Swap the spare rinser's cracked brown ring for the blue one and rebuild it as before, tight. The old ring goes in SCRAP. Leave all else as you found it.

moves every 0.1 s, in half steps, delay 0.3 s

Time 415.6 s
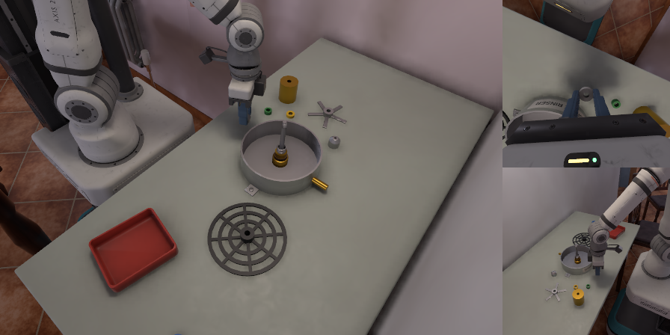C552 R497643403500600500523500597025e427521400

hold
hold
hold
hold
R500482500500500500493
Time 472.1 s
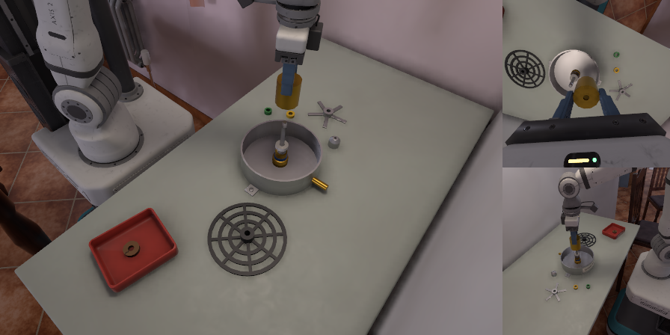C552 R519601385500600501523499597047e429521396

R499556498
R500552500
R500542500
R500526500
R498516501
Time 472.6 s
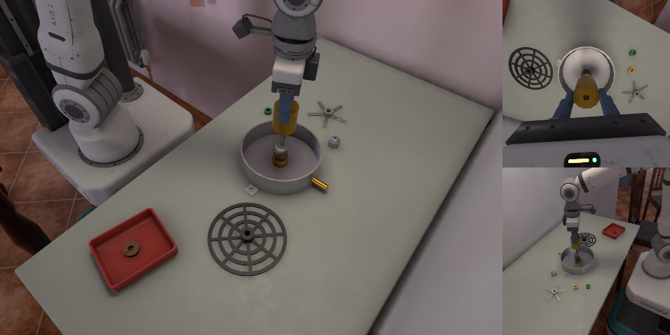C552 R518610374500600500523500597047e431521394

R498510501
R500508500
R500504500
hold
hold
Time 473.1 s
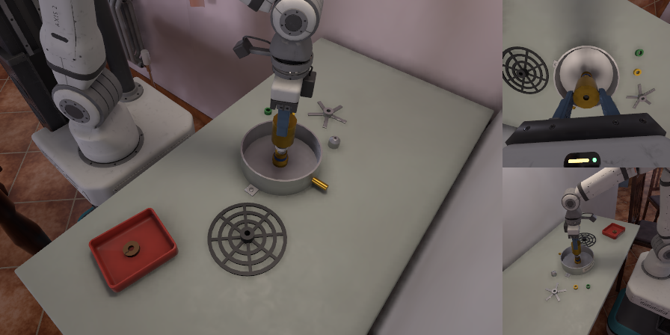C552 R518618374500600500523500597047e434522394

hold
R500506500
R500512500
R500514500
R500510500
R500506500
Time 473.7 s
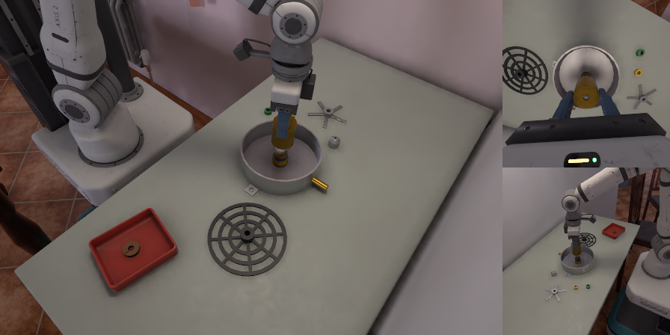C552 R518619374500600500523500597047e435522394

hold
R498498501
hold
hold
hold
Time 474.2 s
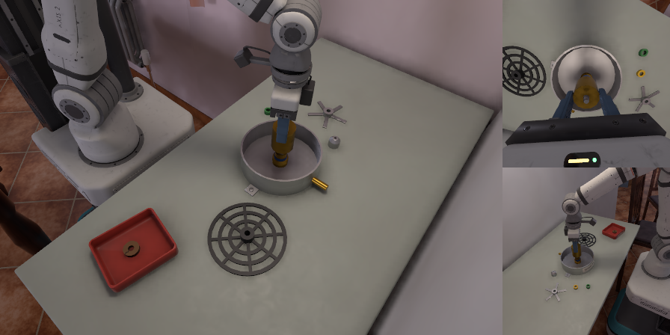C552 R518622374500600500523500597047e436523393

R500512500
R500526500
R500536500
R500536500
R500526500
